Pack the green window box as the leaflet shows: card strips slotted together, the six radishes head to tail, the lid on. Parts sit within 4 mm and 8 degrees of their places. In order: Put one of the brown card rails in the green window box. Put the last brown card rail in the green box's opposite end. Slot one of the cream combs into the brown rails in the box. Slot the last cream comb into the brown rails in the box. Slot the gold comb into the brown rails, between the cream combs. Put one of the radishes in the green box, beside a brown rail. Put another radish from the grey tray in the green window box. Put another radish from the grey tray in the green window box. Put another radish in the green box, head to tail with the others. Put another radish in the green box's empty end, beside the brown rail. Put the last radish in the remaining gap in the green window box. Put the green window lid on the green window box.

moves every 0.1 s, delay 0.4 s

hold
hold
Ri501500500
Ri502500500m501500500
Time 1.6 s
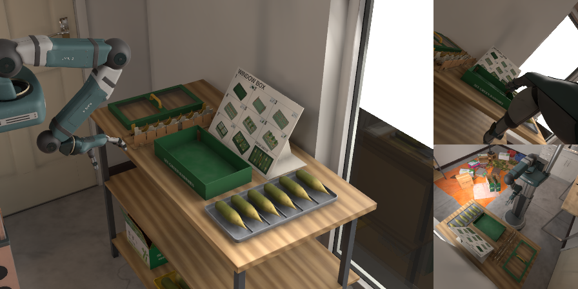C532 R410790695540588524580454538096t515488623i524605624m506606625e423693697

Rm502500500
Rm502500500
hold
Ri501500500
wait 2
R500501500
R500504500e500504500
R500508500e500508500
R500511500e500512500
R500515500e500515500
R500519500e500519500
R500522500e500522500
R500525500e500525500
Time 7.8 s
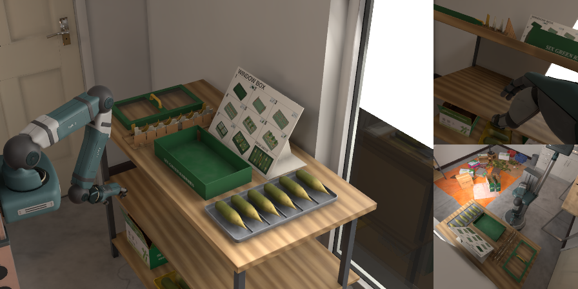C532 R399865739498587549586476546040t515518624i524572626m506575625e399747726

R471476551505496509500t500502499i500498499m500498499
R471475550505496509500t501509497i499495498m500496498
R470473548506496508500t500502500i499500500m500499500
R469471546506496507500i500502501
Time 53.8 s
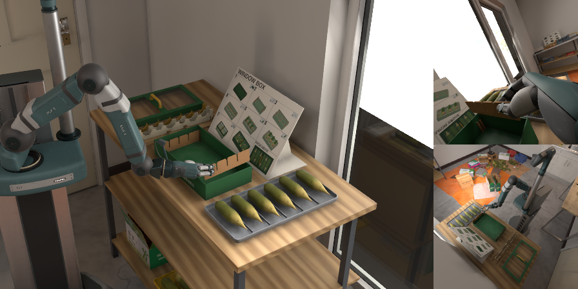C532 R497800694576532556563483424000t516540624i521554624m506552624e405709685

R500507501
R499510500
R497508499
R496504498
R497503498
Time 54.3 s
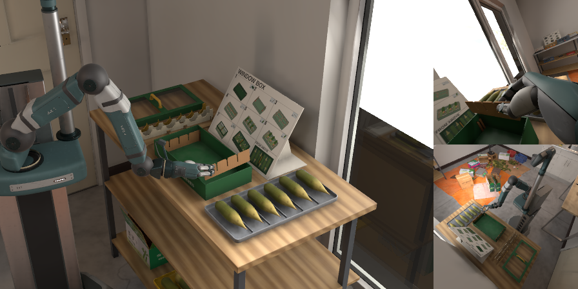C532 R497800694576532556563483424000t516540624i521554624m506552624e406710685

R499505499
R501503500499500503500
R502499500498500505500
R501497500498500504500
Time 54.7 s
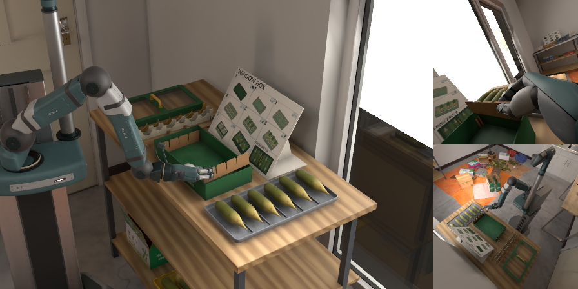C532 R496804694576532556563483424000t516540624i521554624m506552624e407712685

hold
hold
R500504500
R499508501500500499500
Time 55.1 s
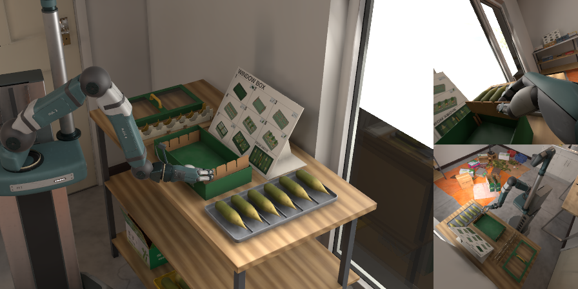C532 R497805693575535556564484425000t516540624i521554624m506552624e407711685

R500511501
R500510500
R500506500
hold
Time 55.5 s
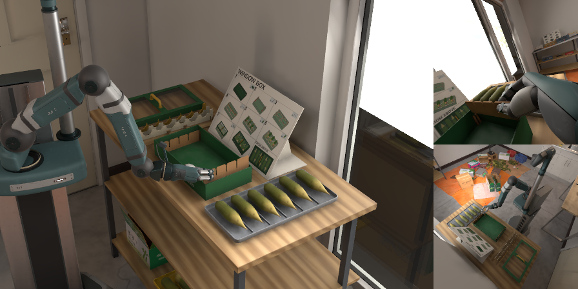C532 R497805693574537556564485425000t516540624i521554624m506552624e407711685

hold
hold
R499499500t499502500i500497499m500497499
R499499501t499500500i500499500m500499500
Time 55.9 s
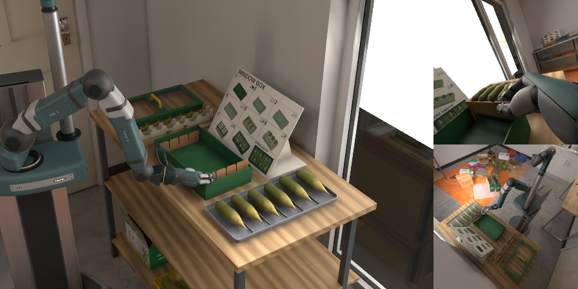C532 R497809693575536556564484425000t516540624i521554624m506552624e409714685

R499499501t500498500i500502500m500502500
R499498501t500497499i500505500m500504500
R499494501500500500500t500494499i500507500m500507500
R499488501t500494500i501506501m500507501
R499481501i502502501
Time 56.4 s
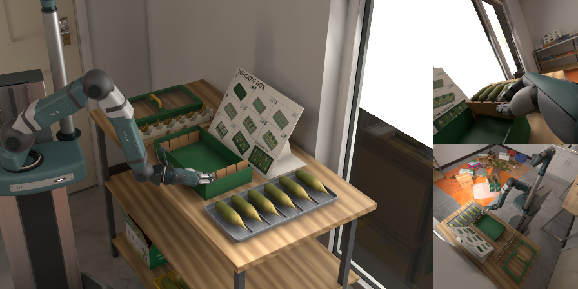C532 R496809694575536556564484425000t516539625i521554624m506553624e409714685

R500477500i502501501
R500484500
hold
hold
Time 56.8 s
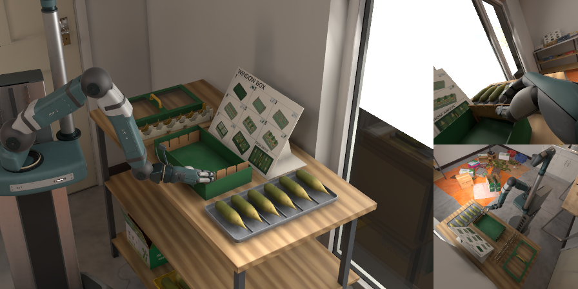C532 R496806694574536556564484425011t516534624i521561625m506559624e408712685

Rt499500500
R501500500
R511501502
R521502504500499500500
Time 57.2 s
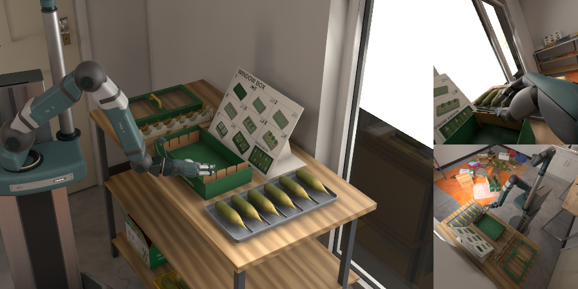C532 R496800694574536556564484425015t516532624i523562626m506561625e404707685

R527504505
R527506504
R519514502
R508523500
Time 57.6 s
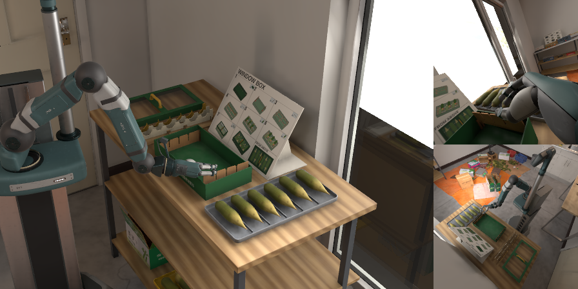C532 R498800694574536556564484425015t515532624i523562626m506561625e405708685

R502525499
R500521499
R499516499
R499511499
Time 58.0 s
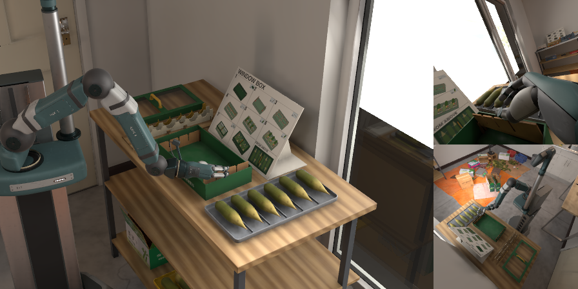C532 R509805696574537557565484426015t515532624i523562626m506561625e409714686

R500505500
R500502500
hold
hold
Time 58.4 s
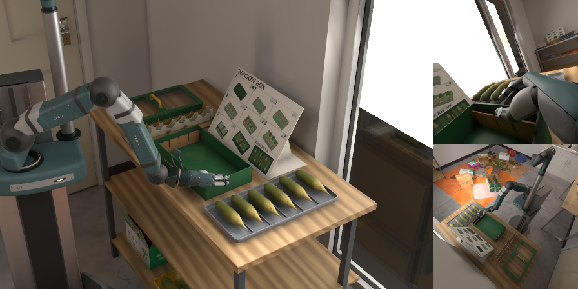C532 R509813696574536557565484426015t515532624i523562626m506561625e413721686

R500484500499500500500t499500500i500499500
R500469502497499501500t499504499i500497499m500499500
R501466511487496502500t499500500i500499500
R503474520477492503500
R504484526471489504500
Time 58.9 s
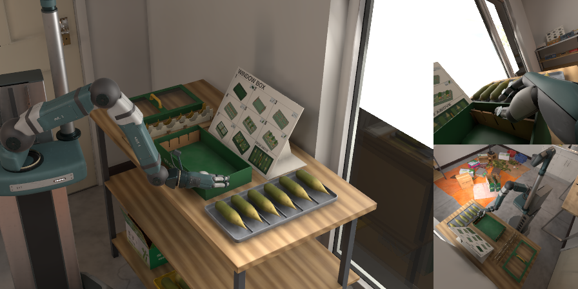C532 R509814696574536557565484426014t517532624i523562626m506561625e414722686

R504492528469487504500
R504495528469487503500m500500501
R504496529470486502500
R504497529470485502500
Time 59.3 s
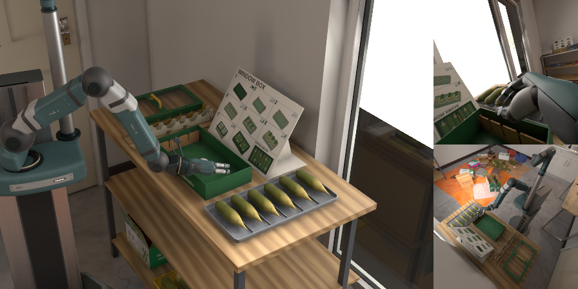C532 R509803700569548554570473434012t515533624i523560625m506561625e408712688

R504496530470484502500
R503496529470484501500
R503497529471483500500
R503498529471483500500
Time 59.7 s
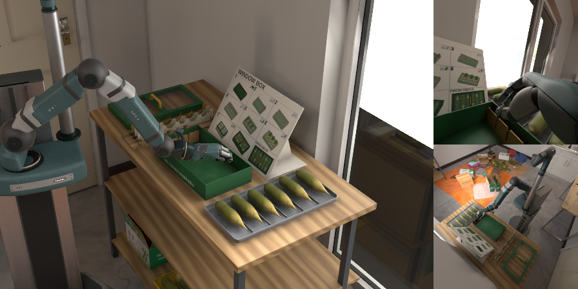C532 R511801711557572538582454465013t515533624i523561626m506561626e404708692

R502499529471482500500
R502499529471482499500
R502499529472481498500
R502499528473481497500
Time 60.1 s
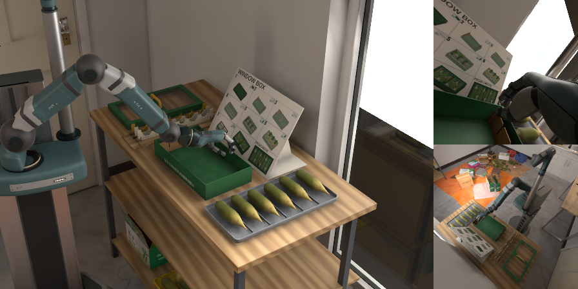C532 R512800722550585516586449507013t515532624i523561626m506561626e402706697

R501499528473481497500
R501499528473480497500
R501500527474480497500
R501500524477482497500
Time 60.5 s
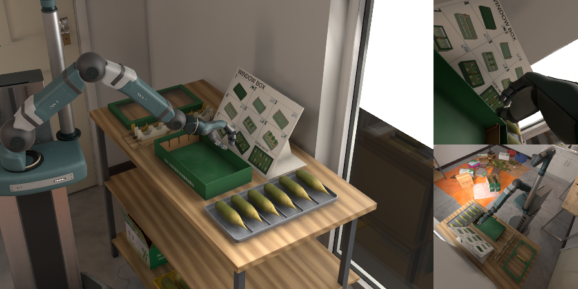C532 R513800733550586492577460549013t515532624i523561626m506561626e402707702

R500499518482486497500
R499499511490492498500
hold
R500500501
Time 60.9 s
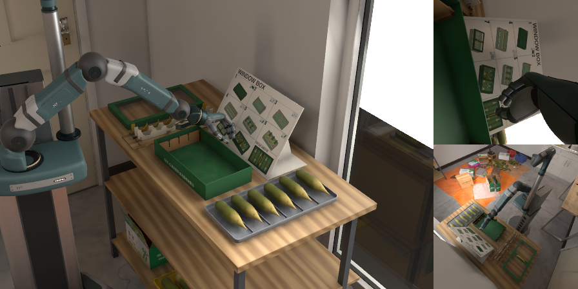C532 R514800744559577475557483580013t515532624i523561626m506561626e402710708

hold
hold
B506500505
B515500513
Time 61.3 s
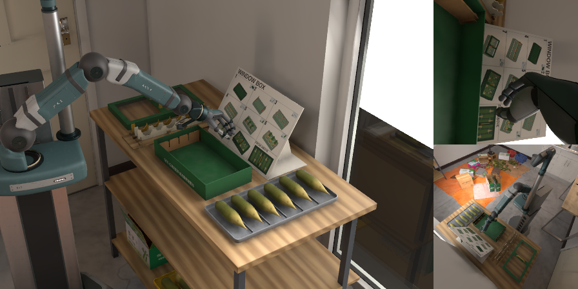C532 R515799748564571471545496589013t515532624i523561626m506561626e402711710

B527501524
R500500499500500500500 B538501532
B547502539
B555502546
R500500500 B561503553
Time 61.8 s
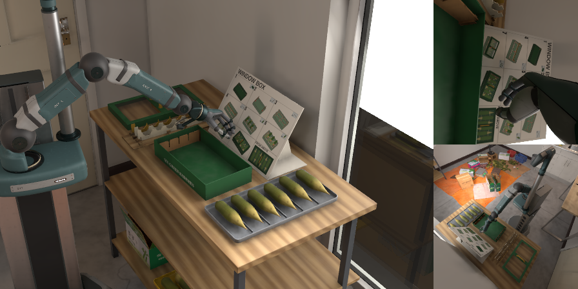C532 R515799749565571471544496590013t515532624i523561626m506561626e403711709

R500500501 B565503557
B567504559
B568504559
B567504558
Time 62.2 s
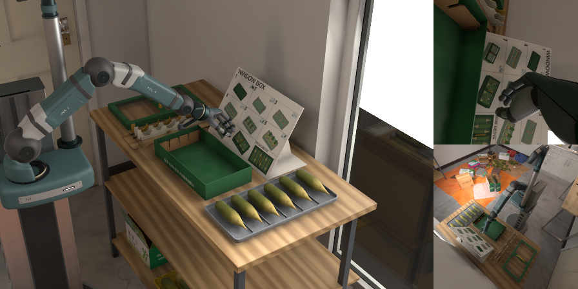C532 R515799753568571480533496594013t515532624i523561626m506561626e409711700

B564503554
B558503550
B551502545
R499500500 B542502538
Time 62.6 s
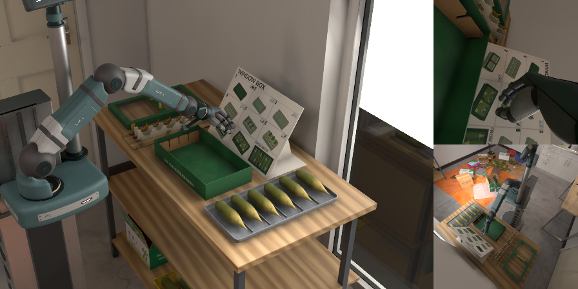C532 R515799759570571492516496599013t515532624i523561626m506561626e420711688

B533501529
B522501519
R500499500 B511501509
B505500508
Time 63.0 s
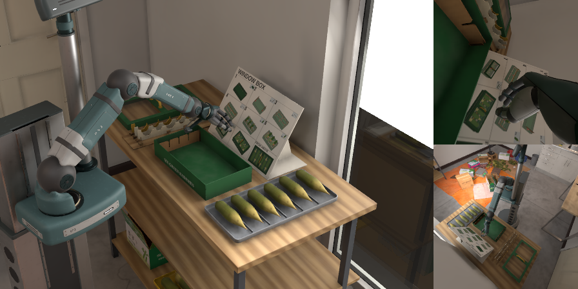C532 R515799763570571503500496600013t515532624i523561626m506561626e431711678

B506501517
B512501533
R500500500 B518501547
B523502556
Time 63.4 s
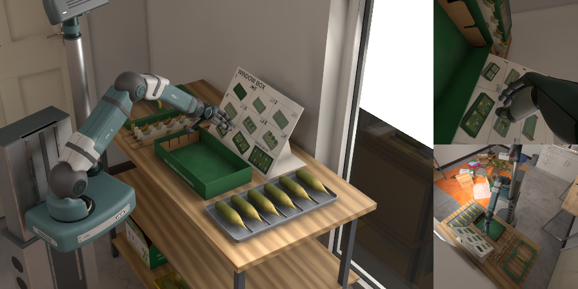C532 R515799764570571507495496600013t515532624i523561626m506561626e436711674

R499500500 B526502564
B528502568
R500500500500500500500 B529502571
B529502571
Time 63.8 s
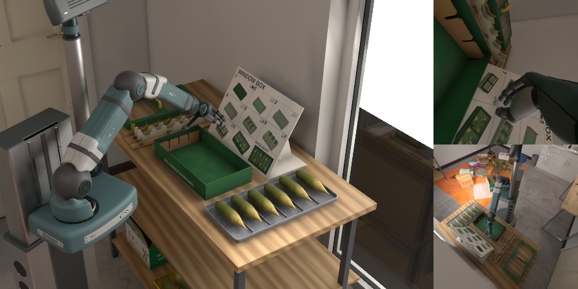C532 R508799770570571511488496599013t515532624i523561626m506561626e436711676

B528502568
B525502561
B520501551
B515501538
